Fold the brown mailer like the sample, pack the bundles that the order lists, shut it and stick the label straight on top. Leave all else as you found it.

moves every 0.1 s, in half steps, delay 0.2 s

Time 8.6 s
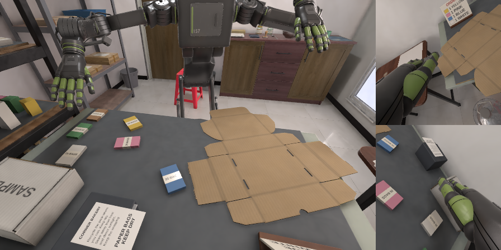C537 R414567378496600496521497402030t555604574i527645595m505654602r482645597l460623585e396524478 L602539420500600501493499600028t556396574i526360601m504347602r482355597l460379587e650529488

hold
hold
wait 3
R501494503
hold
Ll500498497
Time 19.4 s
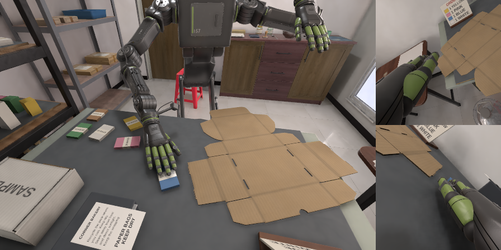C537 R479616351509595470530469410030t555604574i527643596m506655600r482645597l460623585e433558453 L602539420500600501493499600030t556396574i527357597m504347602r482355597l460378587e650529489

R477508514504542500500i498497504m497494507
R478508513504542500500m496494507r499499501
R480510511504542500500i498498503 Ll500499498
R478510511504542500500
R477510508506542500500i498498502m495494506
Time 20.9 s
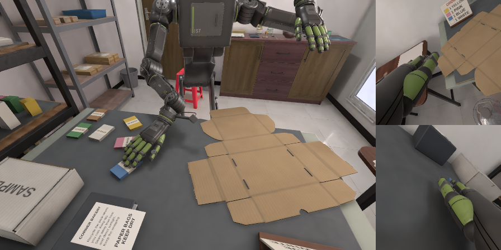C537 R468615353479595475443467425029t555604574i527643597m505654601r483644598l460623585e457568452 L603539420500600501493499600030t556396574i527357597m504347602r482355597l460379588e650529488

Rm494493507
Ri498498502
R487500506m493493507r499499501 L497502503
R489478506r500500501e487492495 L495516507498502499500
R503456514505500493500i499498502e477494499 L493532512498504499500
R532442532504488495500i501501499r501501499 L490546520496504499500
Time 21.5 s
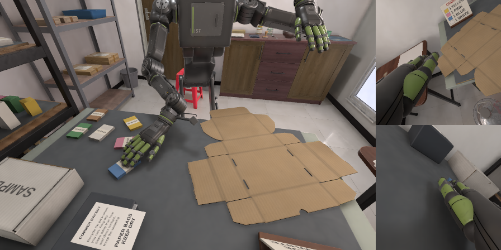C537 R467615353478595476441468426028t555604574i525642598m503652603r481643599l460623585e456567452 L602540420500600500493500600030t556396574i527357597m504347602r482355597l460379587e651529490

R557446551506476496500i502502498m503504497 L491552522496504500500
R572460561508468497500m505506494r500500499 L491556522496506500500
R575472565507466499500i501501499m505505495r500499500 L490556520496506500500
R577478566507466499500r500499500 L490556520496506500500
R577478566510466497500r500504495e490508513 L490558520496506499500
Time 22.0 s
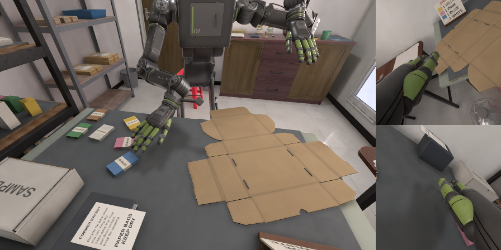C537 R479603364486596478455474415028t555604574i526643597m502652604r483642602l460623585e449571457 L600554425500600497498503600030t556396574i527357597m504347602r482355597l460379587e654529501

R579476566510464497500e493504508 L489558522496506499500
R579476566508464497500e497506507 L487556521496506500500
R577478566508466497500e504506506 L489556522496506500500
R577478566508466497500 L490556520496504499500
R578476564507464499500 L490556520496504499500
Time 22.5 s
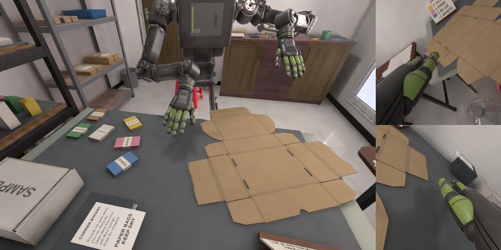C537 R501597382494598481484481403029t555604574i527643597m504653602r483642602l460623585e448573460 L598570430499600494504506600030t556396574i527357597m504347602r482355597l460378587e656527510

R576476563509464499500 L490556520496506500500
R576476563510466497500 L489556522496506500500
R569478558508470497500 L490552520496506499500
R551484544505476498500 L492538514
R532488528503484499500 L494524509498502499500
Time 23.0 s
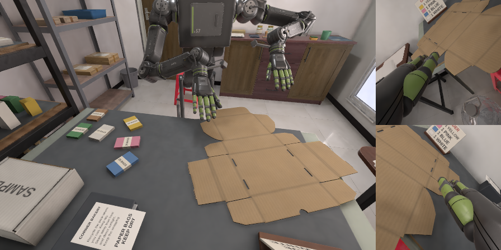C537 R522592399501599488515488402029t555604574i527643597m504653602r483642601l460623585e453574460 L595585435499600490508510599030t556396574i527357597m504347602r482355597l460378587e656528514

R512494513
L499500502500500500500
hold
hold
Ll500498497
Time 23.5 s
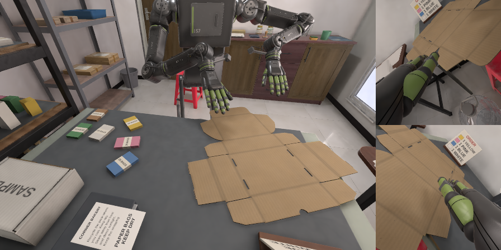C537 R528590404502599490525490404029t555604574i527643597m504653602r483642601l460623585e455574459 L595590437499599489510511599030t556396574i527357597m504347602r482355597l460378587e656529515

L497496501
L497494503
R496498499
hold
R497498501 L497498501
hold
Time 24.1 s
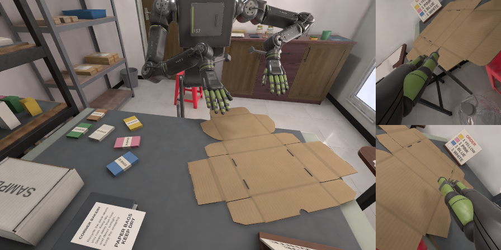C537 R528590403502599490525490404029t555604574i527643597m504653602r483642601l460623585e455574459 L595589437499599489510511599030t556396574i527357597m504347602r482355597l461378587e656528515

hold
B503507491
B509518475
B515531457
B520541444
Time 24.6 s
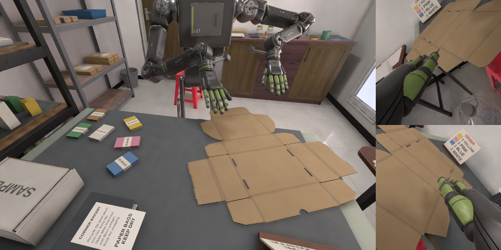C537 R526589403502599489521489403029t555604574i527643597m504653602r483642601l460623585e456574460 L594589434500599489513511599030t556396574i527357597m504347602r482355597l461378587e659528509

Rr500499500 B523546437
Rr499503496 B523546437
B520540445
B515530459
B508516477
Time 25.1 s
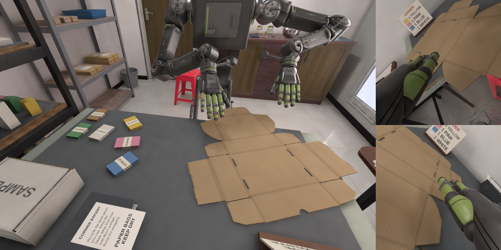C537 R525590393499599490500490401029t555604574i527643597m504653602r483641602l460623585e467574465 L598590409496599490534510594030t556396574i527357597m504347602r482355597l461378587e675529470

Rr500503496
hold
hold
hold
hold
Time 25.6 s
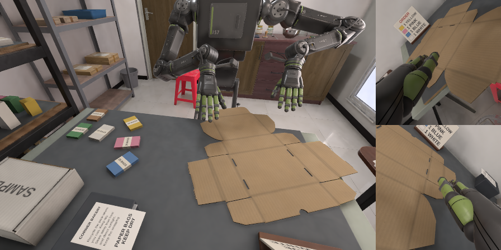C537 R522590392500599489496489401029t555604574i527643597m504653602r483642601l460623585e469574466 L596589405497599490538511592030t556396574i527357597m504347602r482355597l461378587e677529462

hold
hold
hold
hold
hold
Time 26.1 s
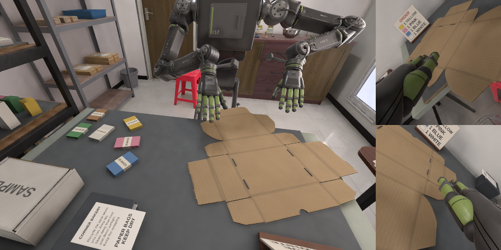C537 R523590391499599490496490401029t555604574i527643597m504653602r483642601l460623585e469574466 L597589405496599490538511592030t556396574i527357597m504347602r482355597l461378586e677529462

Lm500512511
hold
Lm500511509
hold
hold
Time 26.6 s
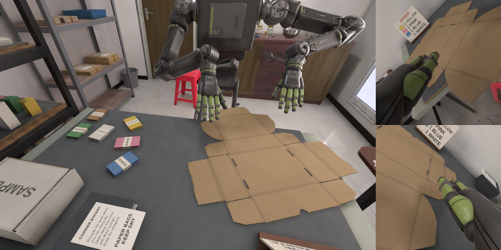C537 R523590391499599490496490401029t555604574i527643597m504653602r483642601l460623585e469574466 L597589405496599490538511592024t556396574i527357597m504359612r482355597l461378586e677528462

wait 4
Rm500491509
hold
Rm500492507
Rm500495503
Rm500496502
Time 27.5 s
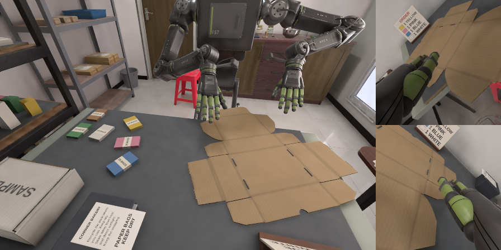C537 R523590391499599490496490401025t555604574i527643597m504644611r483642601l460623585e469574466 L597589405496599490538511592023t556396574i527357597m504360613r482355597l460377586e677529462

Rm500497502
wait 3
R500516500 L500516500
R499536497500498500500 L499536497500498500500
R499554497 L498556495
R497562497498498499500 L499566493500498500500
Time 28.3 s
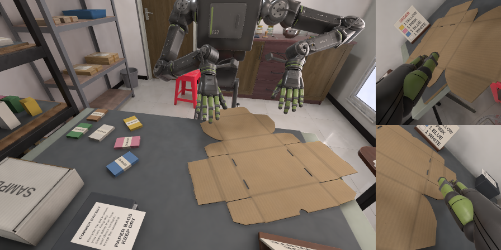C537 R524593391499599490496490401023t555604574i527643597m504640614r483642601l460623585e469575467 L597592404496599490537511592023t556396574i527357597m504360613r482355597l460377586e677531462

R499562497499498497500 L500564496
R498552499 L500554500
R499538502 L500538500
R499526502 L499524502
R499510502 L499512502m500500501
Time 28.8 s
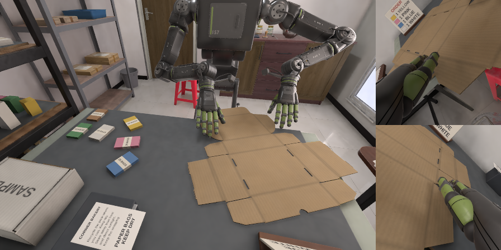C537 R523608390500599490498490401023t555604574i527643597m504640614r483642601l460623585e469579473 L597608403496599490536510593023t556396574i527357597m504360613r482355597l460377585e674541463

Rm501497502 Lm501502502
Rm501494504 Lm502505505
Rm502492505 Lm502508506
R499504504m502490506 L496504500m502510507
R495506524504496501500m502490507 L480506507m502511507
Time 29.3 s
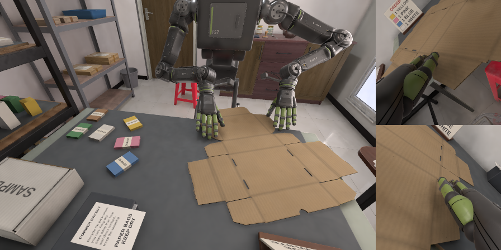C537 R523609390500599488498488401023t555604574i527643597m504641612r483642601l460623585e469579473 L597610403496599488536513592024t556396574i527357597m504358613r482355597l460377585e674542464

R489508549504494500500m501490507e471502529 L461508510m502511507
R473508571504492500500m500491507e451500547 L447510502507504499500m505511506
R459508581504490500500m498491507 L442510488m511509506
R456508583504490500500m496490508 L446508463509508499500m511506505
R462506578504490500500m495487509 L452510442m511501503
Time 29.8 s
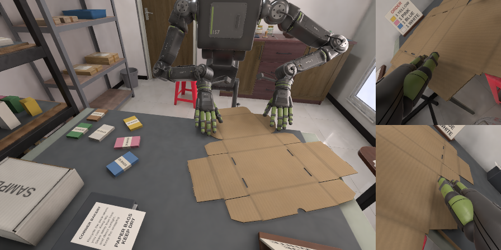C537 R520610400500599487503487401024t555604574i527643597m506642612r483642601l460623585e460579483 L590609402496599486535514593021t556396574i527357597m495364615r482355597l460377585e668551461

R483506564506492500500m495486509 L460512428510510497500m511498501
R501508550506492500500m496488507 L464514419m511494497
R518508535506492500500m500490506 L463514416512506498500m511490493
R528508526506494500500m506490506 L461512415m512488490e446512437
R538508518506494500500m511489507 L459508419509506499500m509491491
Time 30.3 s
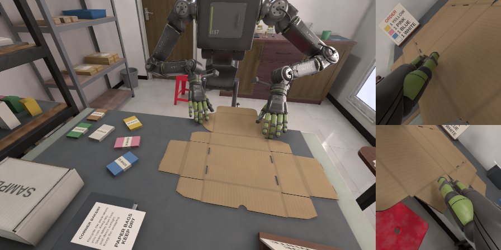C537 R515610417501599487511487401023t555604574i527643597m498641613r483642601l460623585e452578494 L579609385495599486538515591022t556396574i527357597m504363616r482355597l460377585e657560450

R548506510506492500500m511488508 L457502420m503498498
R555506503506490500500m511487509 L455498424m495507506
R561508499506488500500m511488508e536512465 L454498427m495508507
R566508492507488499500m511490508e540512460 L450500432502504501500
R572510488509488499500m511492507e549512457 L445504433
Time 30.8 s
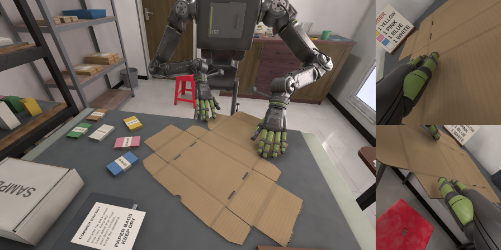C537 R525609418501599486514486402022t555604574i527643597m496638614r482642601l460623585e460582491 L568610364495599490541511591026t556396574i527357597m508354608r482355597l460377585e641562436

R579510480509488499500m511494505e558510452 L440506439
R583512475508488501500m511496504 L437506449503502499500
R585512470508486501500m511498502 L435506463
R585510470511486500500m511500500 L438506477503504499500
R586510468509486499500m511500500 L441506496
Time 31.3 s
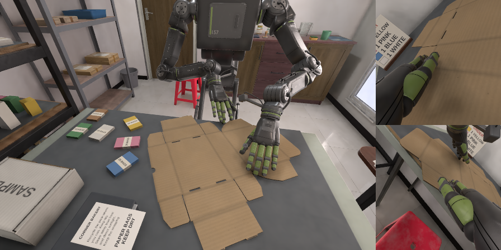C537 R543609413502599485518485403022t555604574i527643597m496638615r482642601l460623585e475585481 L553610348495599489542512590025t556396574i527357597m504356610r482355597l460377585e621561425

R583508471508488501500m511499500 L446506511
R567506477508490501500m511497502 L461504521
R548506487m511494504 L478504523
R527504496506494500500m511492507e516490481 L490504520503502497500
Rm511494506 L496504511
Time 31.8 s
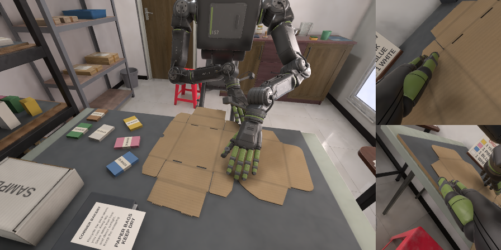C537 R561610405503599487524487404024t555604574i527643597m500642611r483642601l460623585e490584472 L540610348495599489543512589026t556396574i527357597m503354608r482355597l460377585e612562424

Rm511495506
Rm511494506
Rm511492506
R507508505m511493504 L501504503
R506500513m511497501 L502500494
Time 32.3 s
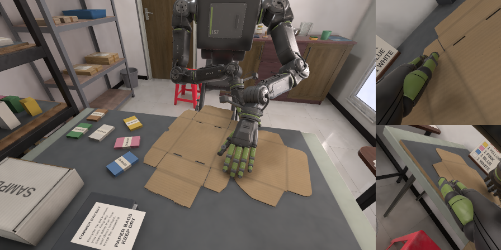C537 R563609404503599487523486404023t555604574i527643597m501641614r483642601l460623585e490583471 L539610349495599489543512589026t556396574i527357597m503354608r482355597l460377585e612562424

R501488518m511499499 L503492488
R480470503m509499499 L516474493503502499500
R454456479m501499499 L533460505503504499500
R431464462502500501500m494500500 L558464523m500501501e571488507
R419480455500502500500m492500501 L577478540500504500500
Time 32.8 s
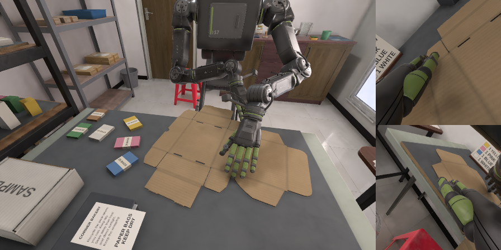C537 R559604404503599490526489404022t555604574i527643597m513639613r483642601l460623585e487582469 L542606348495599490545511589023t556396574i527357597m506359612r482355597l460377585e615560423

R414488452m494500501 L588492550
R412492450500502500500 L588492550500504500500
R414492446500504500500 L585492551
R418494441m499500500 L582492553500504500500
R425494433500504500500e466470478 L578494559501506498500
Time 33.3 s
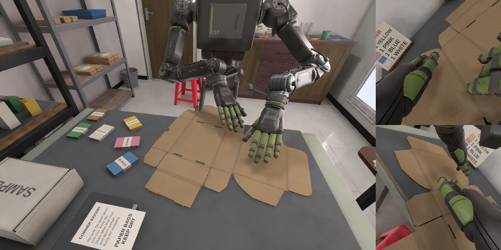C537 R537601390503599490524490403022t555604574i527643597m505639614r483642601l460623585e473577467 L564603359495599490547511587023t556396574i527357597m506360613r482355597l460377585e640559432

R438496423 L569496569501506498500
R460498413497504501500 L550496578500506500500
R482500406497504501500 L531500590502506501500
R504502405498504499500 L508502594503506499500
R519502404498504499500 L487506596501506498500e526492532
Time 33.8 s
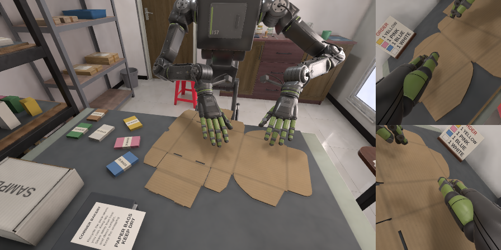C537 R523601369502600490521490403022t555604574i527643597m504639614r483642601l460623585e472569457 L580602379494599490552511585023t556396574i527357597m506360613r482355597l460377585e660552446

R529504406498504499500 L473508595501506498500
R532504409e577436436 L468508591500506500500
R528504429498502499500e563434446 L473506573
R519500454497502501500e548444461 L482504551500504500500
R509500478497502501500e530468480 L489500528
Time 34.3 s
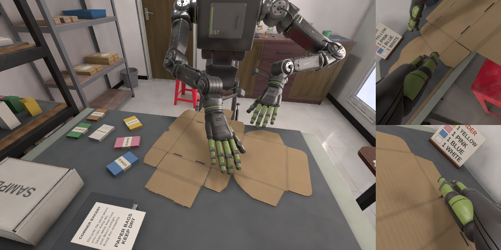C537 R530603345502600491518490402022t555604574i527643597m504639614r483643601l460623585e489554441 L575604402494599491556511582023t556396574i527357597m506360613r482355597l460377585e664554454

R502498494
L497498503
hold
hold
hold
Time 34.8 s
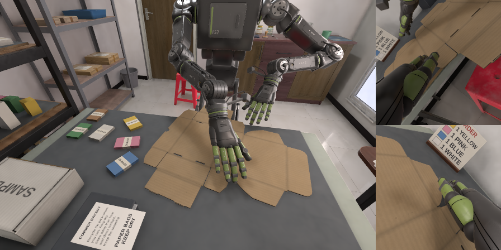C537 R531603341502599490518490402022t555604574i527643597m504639614r483643601l460623585e493550439 L574604405494599491557511581023t556396574i527357597m506360613r482355597l460377585e663554455

hold
R500496504
hold
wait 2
R496514505 L499510497
R493528506e498498499 L499522493
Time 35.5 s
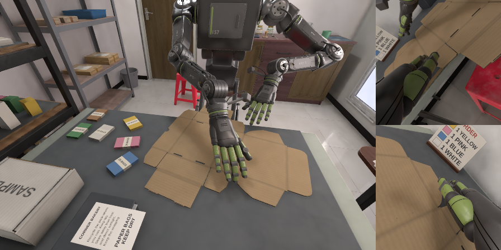C537 R531603341502599490518490402022t555604574i527643597m504639614r483643601l460623585e492550439 L574604405494599491557511581023t556396574i527357597m506360613r482355597l460377585e663554455

R496534505e500494496 L498528495
R496524500e506492496 L498526499
R499514502e508496497 L499516502
R499506504m500499501e505496498
Rm501498502
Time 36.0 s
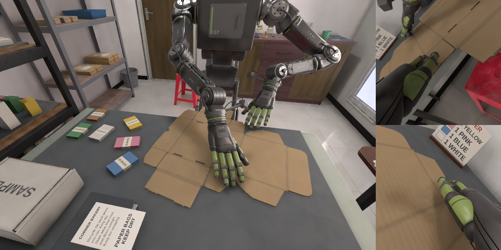C537 R531610342502599489518489402023t555604574i527643597m504640613r483643600l460623585e493550438 L574610404493599490557512581024t556396574i527357597m506358611r482355597l460377585e663557456

Rm502497504
R498504506m502495504 L501504503
R498506525m502495504 L512506507
R497508551m502494504e444526521 L527508509
R494506575m502492505 L538506507
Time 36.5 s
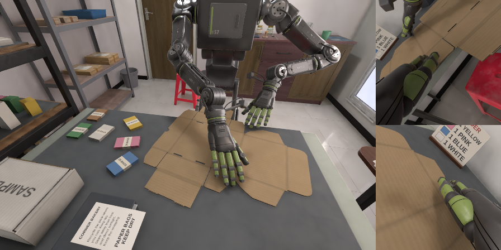C537 R531610343502599488518488402024t555604574i527643597m504642613r483643600l460623585e490551439 L575610404493599489557513581025t556396574i527357597m507356610r482355597l460377585e663556456

R489504591 L549504500m497506505
R474504591m499490506 L558502489503498497500
R457504580m500488508 L561502473
R442504565m503486509 L542504450
R430506551m505486509 L514504432
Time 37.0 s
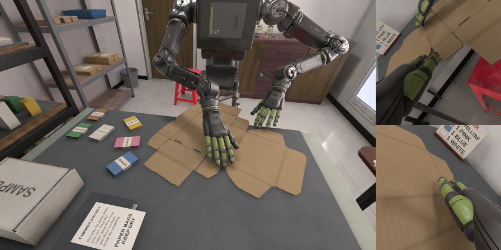C537 R525610362502599487517487402024t555604574i527643597m502642612r483643600l460623585e470560451 L586610402493599490558513581025t556396574i527357597m510355609r482355597l460377585e671545459

R420506543m505486509e428494540 L486504428
R415508539 L467504426
R416508537m500487508 L452504431
R419508541m495487508 L443504438
R420508548m490488508 L434506445
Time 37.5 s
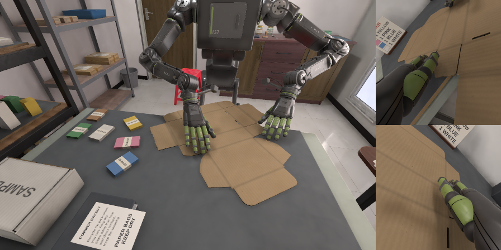C537 R506610373502599487518487403023t555604574i527643597m510640613r483643600l460623585e451560462 L583610384493599489557513581025t556396574i527357597m506356610r482355597l460377585e663551450

R423508553m489489508 L428506454505500498500
R425508558m489489507 L425504466
R430508562m489488507 L427504477
R446508554m492488507 L440506489
R462508541m497489506 L456506497
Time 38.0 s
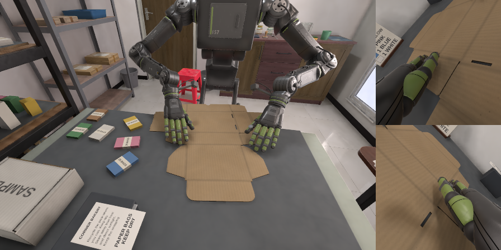C537 R489610386502599487519487403023t555604574i527643597m500640614r483643600l460623585e437556477 L565610372493599489557513581025t556396574i527357597m504355609r482355597l460377585e646561439

R477506525m503491506 L476506501
Rm508491506
Rm511490506
R498506506m511489507
R500506504m510488507
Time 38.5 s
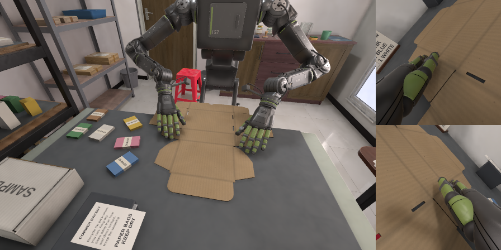C537 R484610391502599488518487402023t555604574i527643597m504641613r483643600l460623585e433554482 L559610371493599489556513582025t556396574i527357597m502356609r482355597l460377585e642563437

R504506501m507486508e500494489 L499504497
R507506499m503485509e503496486 L502504490e495488485
R510506496m499487508 L503506486505504498500
R510508496506500500500m496489508 L504506484505504498500
R507510499m495492506 L504506491
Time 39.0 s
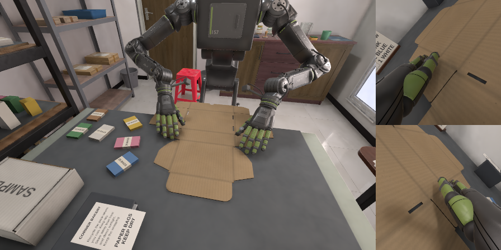C537 R484609390502599487516487402021t555604574i527643597m506637615r483644600l460623585e434554481 L559610369492599489557514581025t556396574i527357597m506357610r482355597l460377585e642561436

Rm496495504 L502506494506502496500
Rm498499502
Rm501502499
R496510499m504504497 L503506497
R484502496m507505496r500501498 L512502492
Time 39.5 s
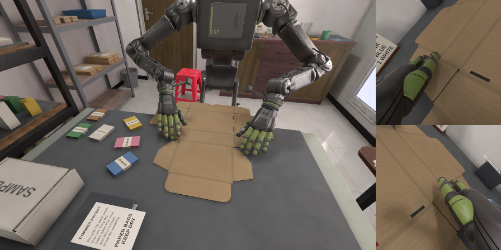C537 R485609390502599486516486402022t555604574i527643597m501638616r483644599l460623585e434555481 L560610368493599489559513580025t556396574i527357597m507357611r482355597l460377585e641561435

R477488497m509505495 L523494486505500498500
R494464515506498502500 L527474476502506501500
R520444542506494502500m499499500 L526458472499512504500m497503503
R541454570506490502500m495497503 L528464468495520507500m499502501
R551476587506488502500m495497503 L529484464494526509500
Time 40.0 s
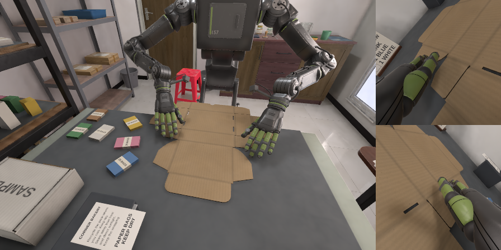C537 R484604393502600490518490402024t555604574i527643597m510643610r483642601l460623585e431551482 L565606363491599490562513577023t556396574i527357597m506360613r482355597l460377585e645556433

R557490594506488500500m497498502 L531496456492528510500m500501500
R558492592506488500500 L532500453491528511500
R558492592506486502500e496502516 L534500453491528511500
R557492594507486503500e498504510 L531498454489528511500
R557492594508488501500e503510510 L531498456490528509500
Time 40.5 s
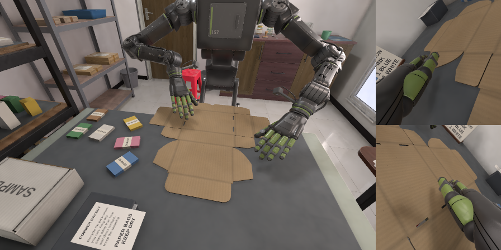C537 R498600417501600495529495404023t555604574i527643597m505640614r483642601l460623585e429551489 L573604351480597487578524559022t556396574i527357597m506361614r482355597l460377585e646551430

R553492588506488500500e508516507 L529500460492528510500
R543492571504490500500e507514505 L522500466492524510500
R529494551504492501500 L513500477493516506500
R516496526 L506498490497508503500
hold
